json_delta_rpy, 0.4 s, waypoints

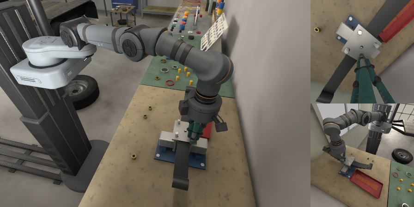R 702 -145 156, 0 0 -100, 18 98 0, 18. Base. Camera 633 -539 669, -14 72 -68, 98 21 2

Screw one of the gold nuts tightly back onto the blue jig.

{"arm": {"rotation": {"roll": 0.0, "pitch": 0.0, "yaw": 0.7}, "grip": 0.23}}
